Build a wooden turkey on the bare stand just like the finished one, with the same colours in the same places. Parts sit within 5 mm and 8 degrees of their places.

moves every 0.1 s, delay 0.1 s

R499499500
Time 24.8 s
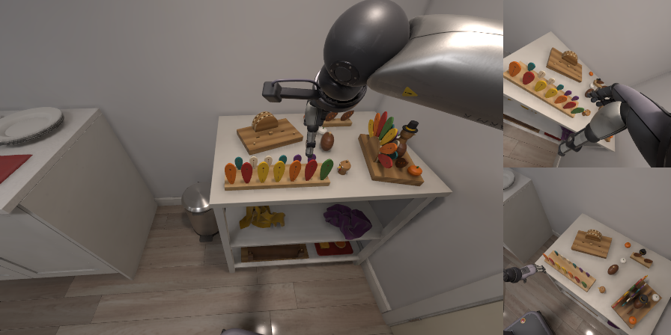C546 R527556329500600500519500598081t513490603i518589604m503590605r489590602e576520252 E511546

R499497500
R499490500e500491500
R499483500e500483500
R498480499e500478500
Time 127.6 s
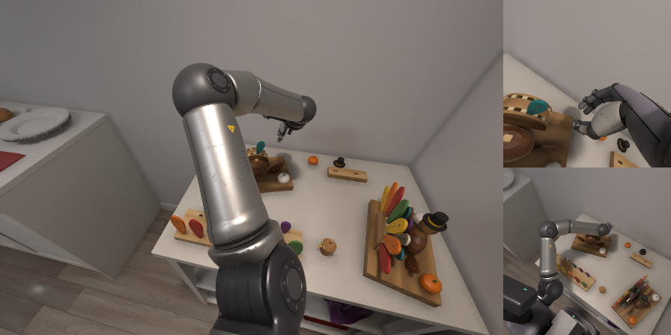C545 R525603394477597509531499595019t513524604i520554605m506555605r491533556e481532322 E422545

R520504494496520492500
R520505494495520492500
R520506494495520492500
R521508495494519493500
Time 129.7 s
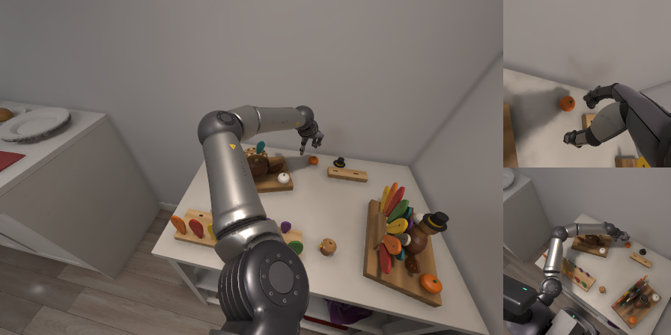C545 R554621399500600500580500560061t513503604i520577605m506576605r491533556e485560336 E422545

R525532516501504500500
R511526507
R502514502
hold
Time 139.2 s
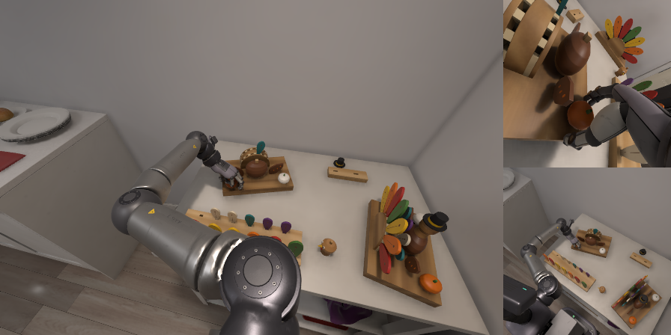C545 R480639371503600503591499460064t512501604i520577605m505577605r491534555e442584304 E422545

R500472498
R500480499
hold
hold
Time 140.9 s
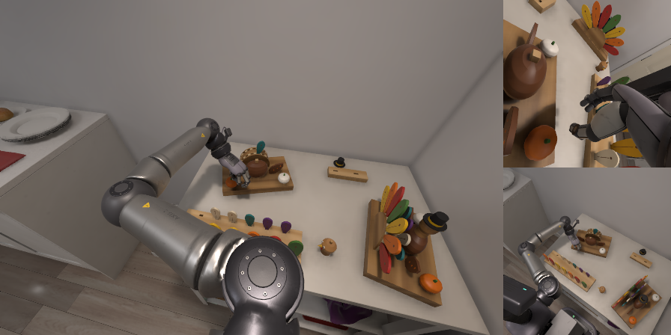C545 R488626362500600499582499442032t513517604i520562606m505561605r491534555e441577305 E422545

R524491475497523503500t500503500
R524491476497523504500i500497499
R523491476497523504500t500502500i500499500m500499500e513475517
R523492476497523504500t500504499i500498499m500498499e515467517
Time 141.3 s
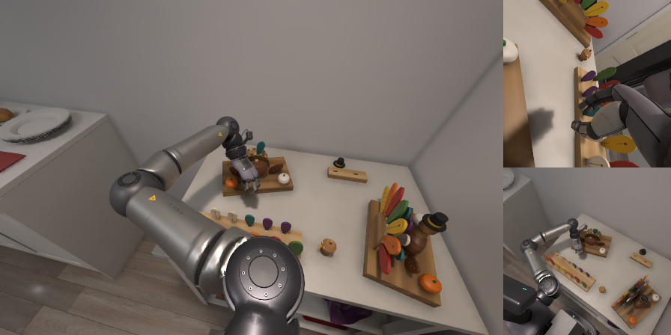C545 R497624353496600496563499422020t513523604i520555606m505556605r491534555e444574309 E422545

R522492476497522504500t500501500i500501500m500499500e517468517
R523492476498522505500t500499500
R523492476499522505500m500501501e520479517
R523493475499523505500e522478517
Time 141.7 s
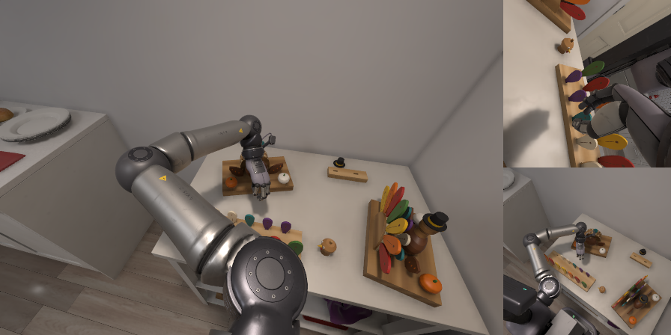C545 R505620344488599494536499407017t513525604i520554605m505554605r491534555e449564315 E422545

R524493474499523504500e523481517
R525494473499523504500
R526495472500522505500
R528497470501522505500
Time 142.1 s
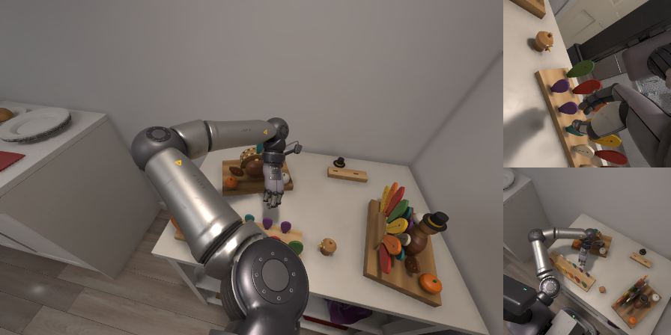C545 R514618335481598498508500400019t513524604i520555605m505555606r491534555e457557321 E422545

R529501469501521505500
R523510475500516503500
R514518484500510502500
R505516493500505501500
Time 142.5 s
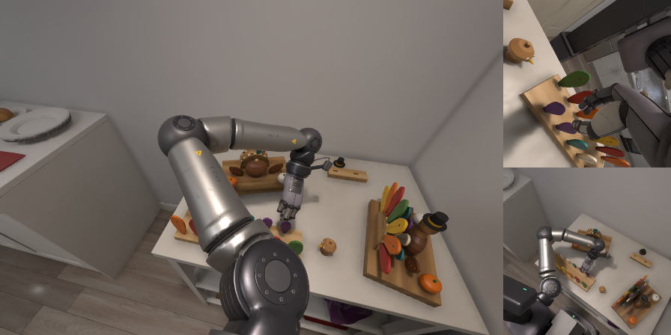C545 R523618326475597505483500402019t513523604i520555605m505555606r491534555e467556328 E422545

R501508497500502500500
hold
hold
R499510499500499500500
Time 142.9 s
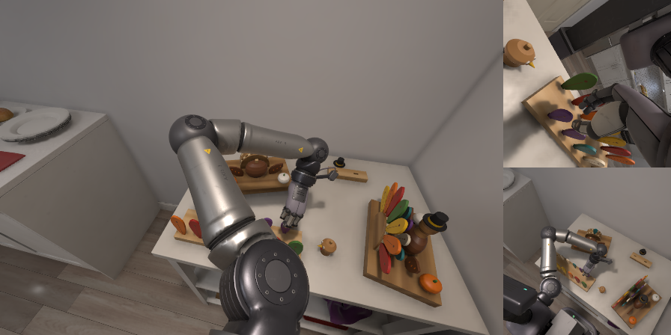C545 R525622324475597505478500402019t513523604i520555605m505555606r491534555e469557330 E422545

R499519500501498500500
R499523500
R500519500
R500512499
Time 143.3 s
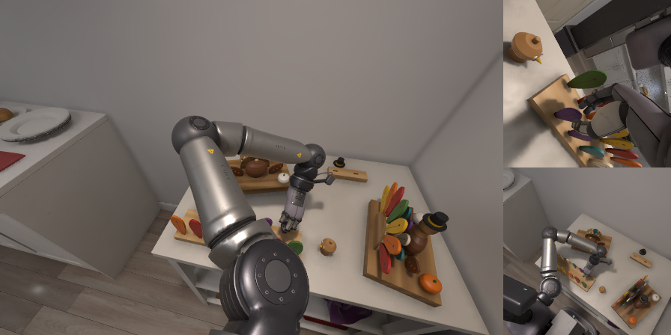C545 R524628324475597506480500402019t513523604i520555605m505555606r491534555e470558330 E422545

R500505499500500500500
hold
hold
Rt500504500i500497500m500495499
Ri500496500
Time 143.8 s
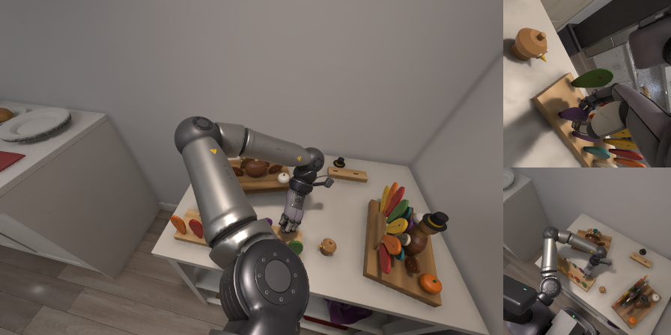C545 R525631324474597506480500402019t513524604i520555605m505555606r491534555e471559331 E422545

Rt500504500i500496500m500495500
Rt500504500i500496500m500496500
Ri500496500m500496500
Rt500504500i500495500m500495500
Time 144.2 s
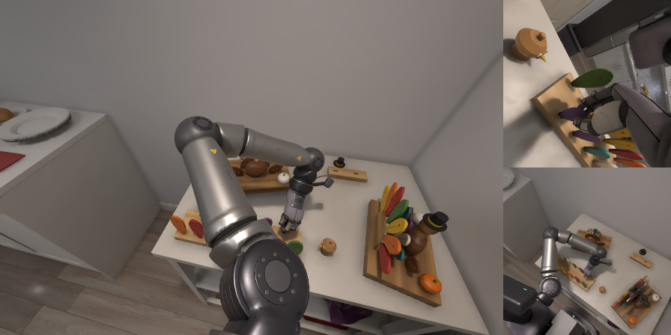C545 R525631324474597506480500402008t513529604i520550605m505549605r491534555e471559331 E422545

Rt500504500i500495500m500495500
Rt500501500i500495500m500495500
Rt500503499i499499499m500499499
R499500499t501510496i499497498m499497497r500500498
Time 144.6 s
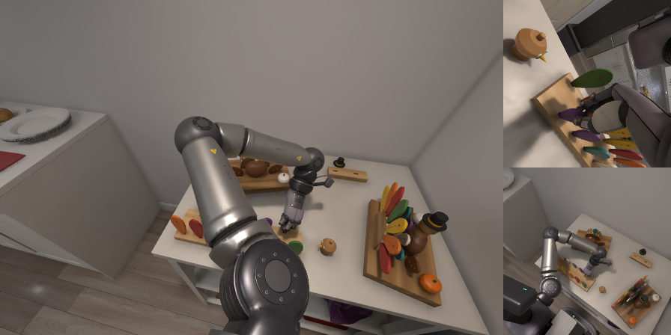C545 R525631324474597506480500402004t513529605i520546606m506544606r491534555e471559331 E422545

Rt502517493i499495497m499495496
Rr500500497
Rt501514495i498493497m500493497
Rr500500498
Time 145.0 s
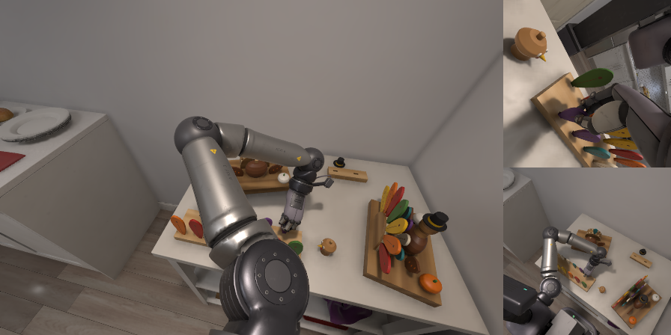C545 R524631324474597505480500402001t513532604i520547605m505545605r491534553e471559331 E422545

R500497499t501513495r500500498
R500488499r500500498
R500478500500499500500
R500473503500494499500r500501498
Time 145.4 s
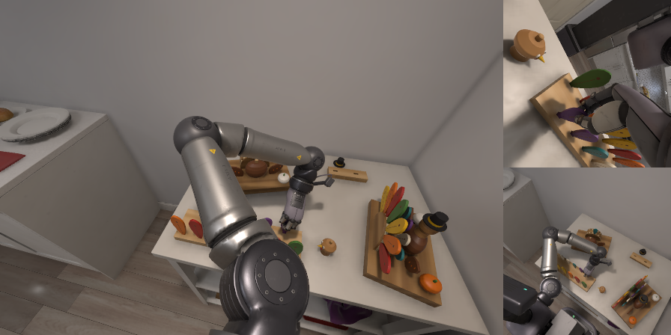C545 R525629324474597505480500402001t513532604i519546605m506545605r491534550e471559331 E422545

R500474507500489498500
R500477512500483497500
R499480515499480496500r500501498
R499482517500478496500
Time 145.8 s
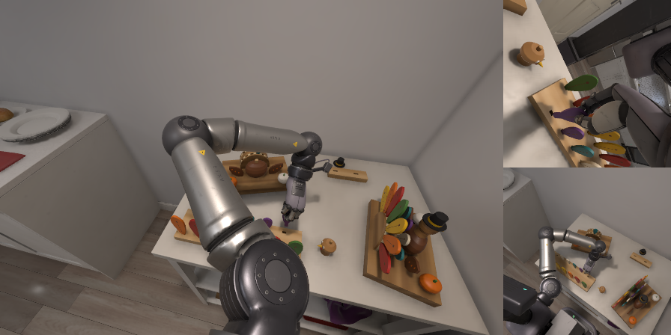C545 R525621326476597503491501400001t513532604i519546605m506545605r491535549e467557328 E422545

R499484517500477496500
R500486517501477496500
R500487516501477496500
R499487516501478496500
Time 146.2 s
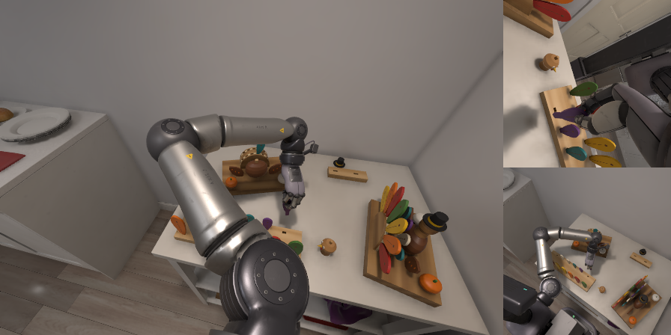C545 R525615333482598496522500402001t513532604i519546605m506545605r491536547e461556324 E422545

R499488516501478496500
R499489516502477496500e488502490
R500490515502477496500e487502489
R500490515502477496500e488501489
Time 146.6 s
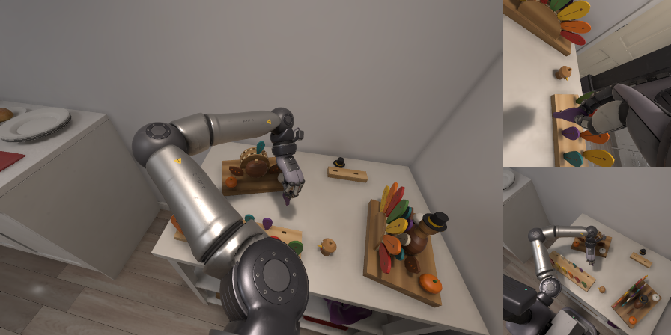C545 R525611339488599493548500412001t513532604i519546605m506545605r491536547e457556320 E422545

R499490514502478497500e489500489
R499491514503478497500e489498488
R499491514503477497500
R500492514503477497500
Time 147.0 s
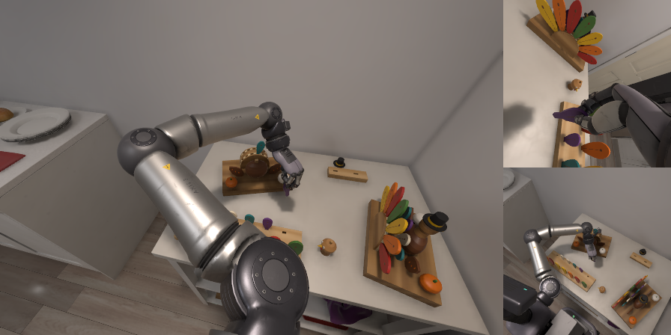C545 R525608345494600493570500428001t513532604i519546605m506545605r491536547e453556316 E422545

R500492514503477497500
R500493514504478497500
R500493514504478498500t500513495i499494498m498492496
R499493514504477498500
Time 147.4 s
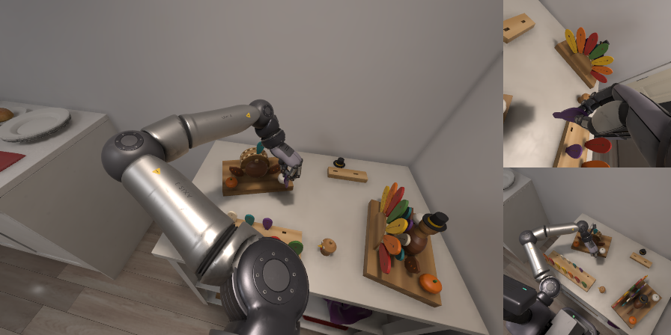C545 R525605350499600496587499451001t513532604i519546605m506545605r491536547e449554312 E422545

R499494514504477498500
R499494513504477498500
R500495513504478499500
R500495514504478499500
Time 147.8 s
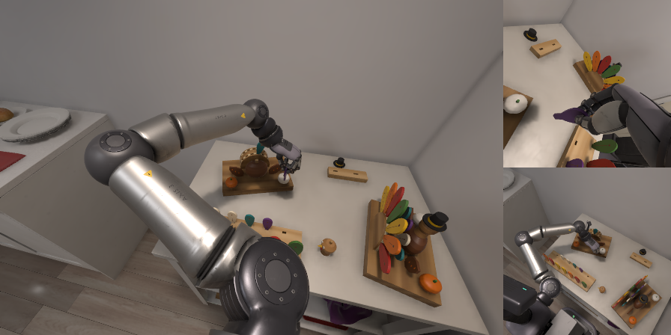C545 R525603355501600501597499477001t513532604i519547605m504545605r491536547e448551307 E422545

R500495514504477499500
R500495514504477500500
R500496514504477500500
R500496514505478500500
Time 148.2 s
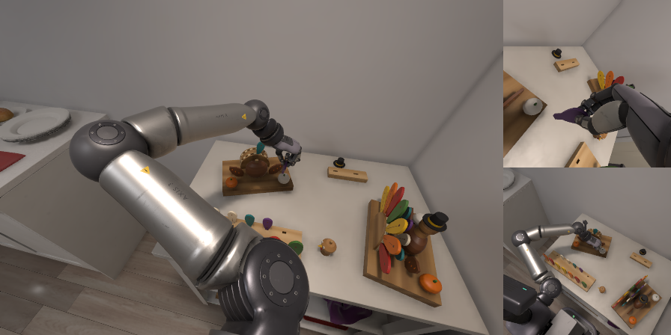C545 R525602361501600505600499504001t513532604i519547605m504545605r491536547e449544304 E422545

R501496514505478500500
R501497514504478501500e521470496
R501497515504477501500e528467497
R501498515504477501500
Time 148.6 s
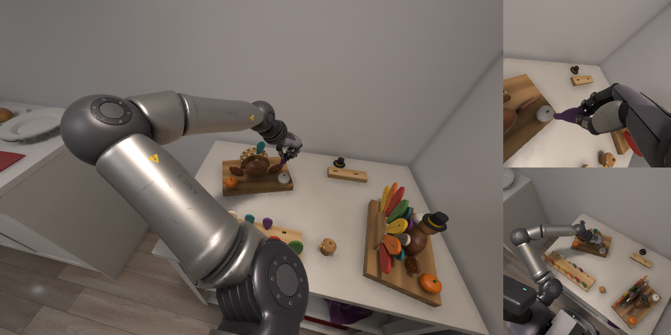C545 R525601367498599510595499531001t513532604i519547605m504545605r491536547e454534302 E422545

R500498515504477501500
R500498515504478502500
R500499515504478502500
R500499516504477503500
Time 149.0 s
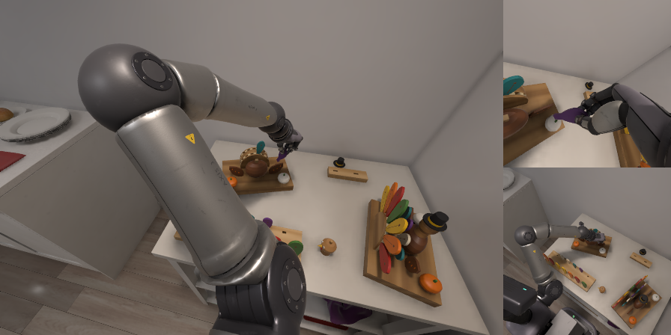C545 R525600372493599513583498556001t513532604i519547605m504545605r491536547e468522301 E422545

R500500516503478502500
R500500514503481502500
R500500510502486502500
R500500508502489502500e530497502
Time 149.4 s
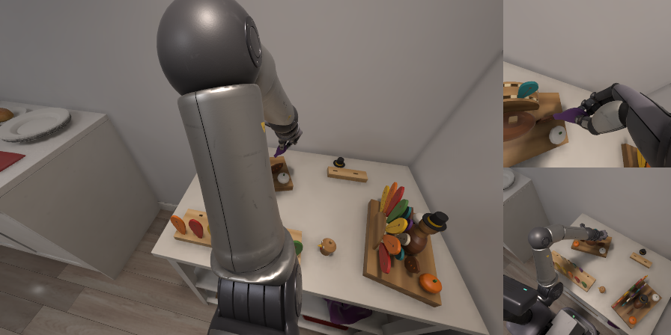C545 R525601378487598514568498574001t513532604i519547605m504545605r491536547e489512300 E422545

R500500506501490502500e513501506
R499501509501487502500e507504510
R499501513502482502500e506507515
R499502518503479502500e510510518
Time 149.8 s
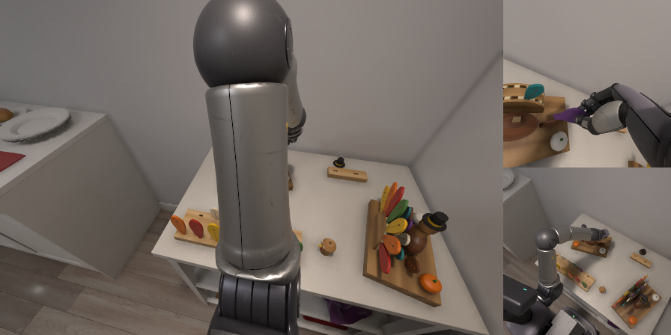C545 R525601381482597513555499584001t513532604i519547605m504545605r491536547e497512302 E422545

R500503519503477503500e512512521
R499504520502477503500t499513495m501493496e510515524
R498505520502477504500e506519527
R498506521502477504500e503523530
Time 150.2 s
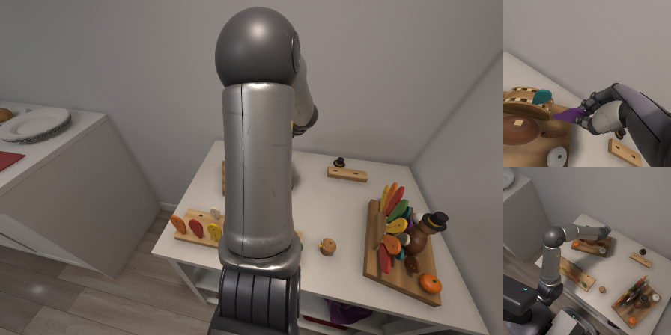C545 R525602387476596510533498594001t512532604i519546605m505545605r491536547e500516309 E422545

R497507521501477504500e502527532
R496509521501478504500e504529532
R495512520501479504500e506530530
R492515514501484503500e503528525
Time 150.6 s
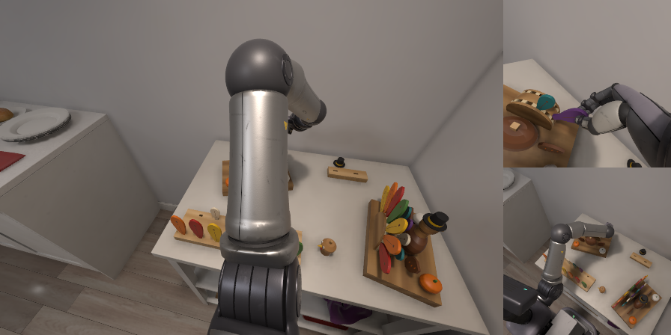C545 R524605395469595504506498600001t512532604i519546605m506545605r491536547e501524319 E422545

R490517507500489502500e496522518
R490514501e493514511
hold
hold
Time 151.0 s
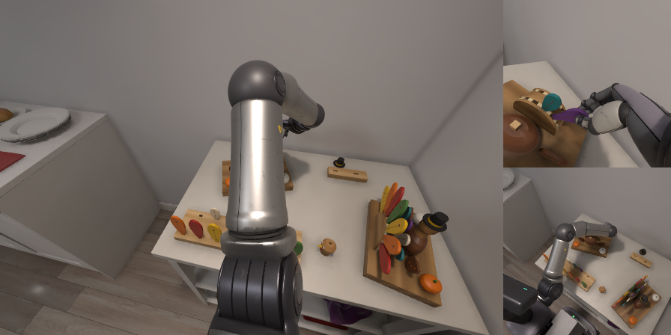C545 R520611398466594498490498599001t512532604i519546605m506545605r491536547e500533326 E422545

hold
R500500499501500500500
R499501500503499499500t501513496m498492496
R499502500505498498500e497503501
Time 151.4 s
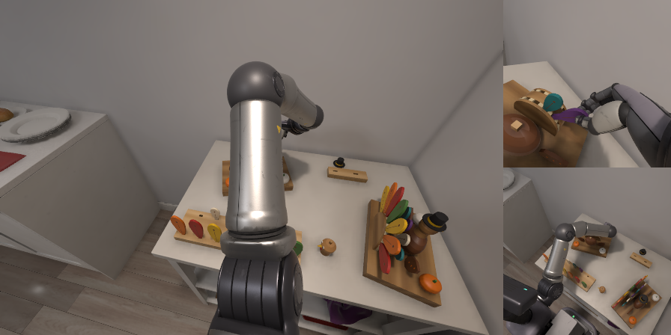C545 R520612398466594499490497599001t512532604i519546605m506545605r491536547e500533327 E422545

R499502499505498498500
Re492506503
R498501499
R498501499e491507504
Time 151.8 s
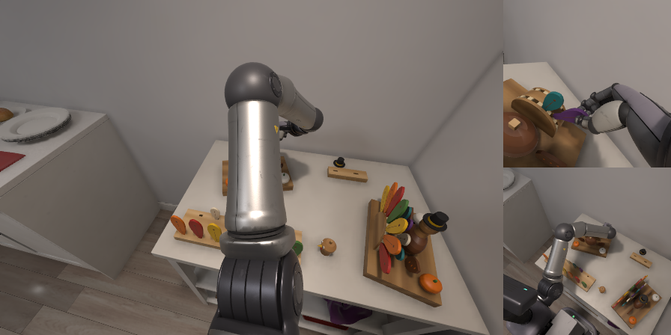C545 R520612399468595503488493599001t512532604i519546605m505545605r491536547e499533327 E422545

R497503499e492507504
R496504499e492507504
R495506498e494505503
R493508498
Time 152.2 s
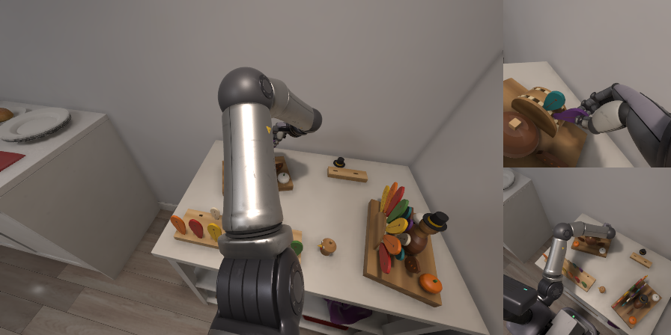C545 R520613399468595503488492599001t512532604i519546605m505545605r491536547e496535328 E422545

R491510498
R492508499
R495505499
R498502499
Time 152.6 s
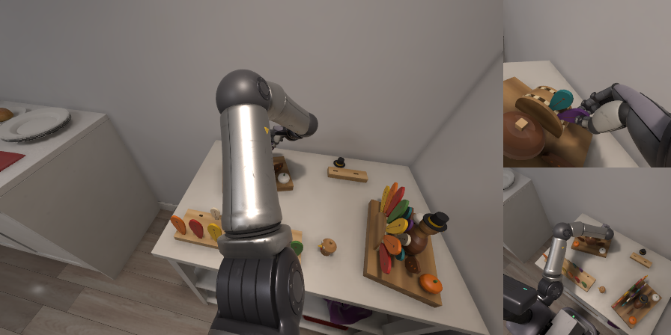C545 R517617398468595503488493599002t512532604i519546605m505545605r491536547e495536329 E422545

hold
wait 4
R499499499
hold
hold
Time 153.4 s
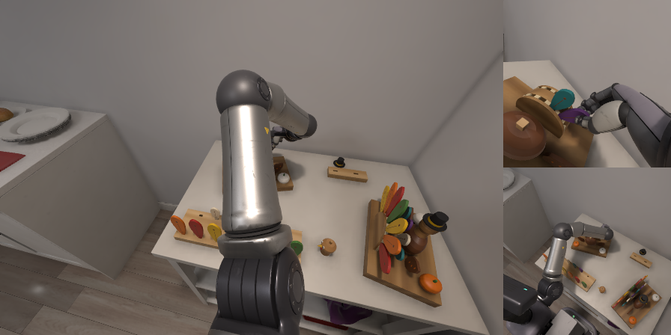C545 R517617398468595503488493599002t512532604i519546605m505545605r491536547e495537329 E422545

Rt501507498i500497499m500496498
Rt501500500i500499500m500499500
Rt500499500i500502500m500502500
Rt500498500i500503500m500503500
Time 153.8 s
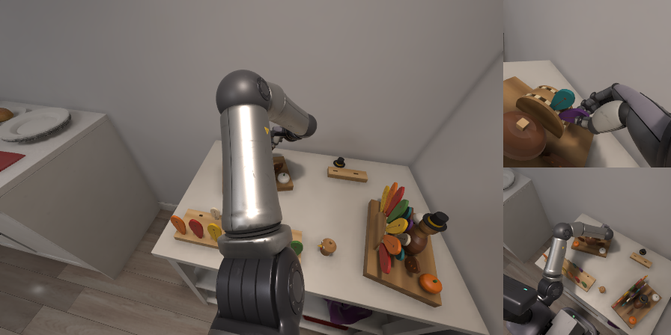C545 R517617398468595503488493599004t512530605i520547605m505546605r491536547e495537329 E422545

Rt500497500i500504500m500504500
R499499499t500494500i500507500m500507500r500499502
Ri500505500r500499504
Rr500498505
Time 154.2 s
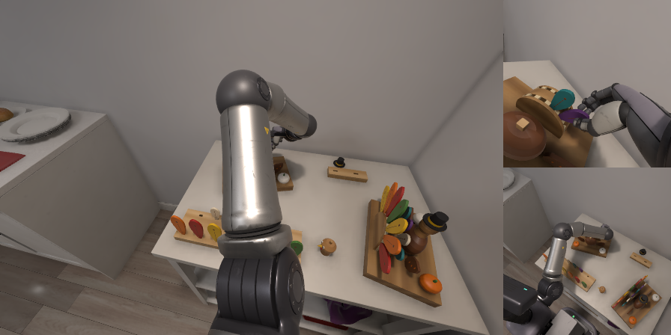C545 R517617398468595503488493599014t512526605i520552605m505552605r491535548e495537329 E422545

Rm500502500r500499505
Ri500501500r500499504
hold
Rr500500502
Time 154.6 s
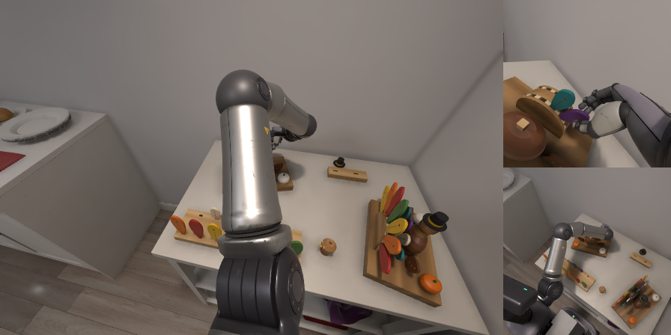C545 R517617398468595503488493599018t512524605i520555605m505555605r491533554e495537329 E422545

R502492499
R508481499500499500500
R507474494500495499500
R500475486500488498500
R490481479500481498500
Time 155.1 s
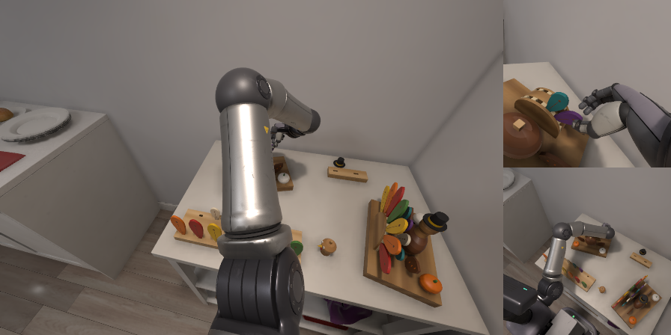C545 R519612398468595502486493599019t512524605i520555605m505555605r491534556e495535328 E422545

R483487476500478497500
R482491477500476497500e492496496
R481493477500476497500e487502499
R482495479501476497500e488503500
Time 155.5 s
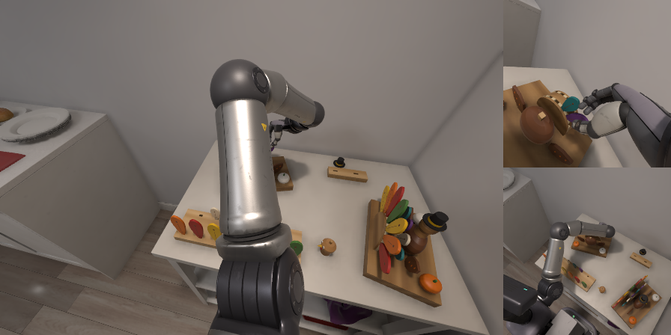C545 R515607391471596496466493594019t512524605i520555605m505555605r491534556e493532325 E422545

R482496479501476498500e492501499
R483496480501476498500
R484497480501477498500
R484497481501477498500
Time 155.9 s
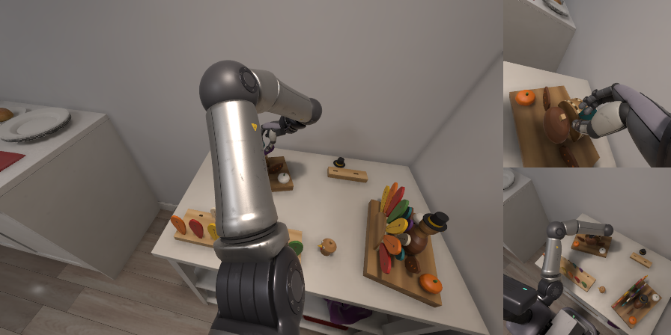C545 R509606384476597489440494580019t512524605i520555605m505555605r491534556e490532324 E422545

R484498482501476498500
R484498482502476498500
R485498482502476498500
R484498482502477498500e493499497
